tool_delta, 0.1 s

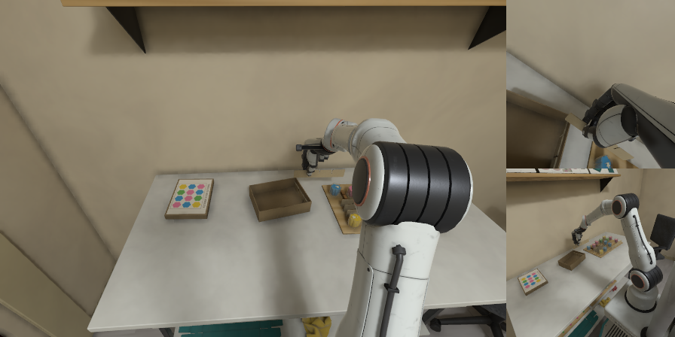R 229 567 741, 0 100 8, -4 -8 100, 0, tips 21 58 176, 33 77 178, 9 76 177, -14 60 80, -31 59 72. Base. Camera 699, 0 60 80, 100 0 0

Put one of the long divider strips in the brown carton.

R553491499501501500500t501508497i499496499m499497499r500500500l501500500 B500500500
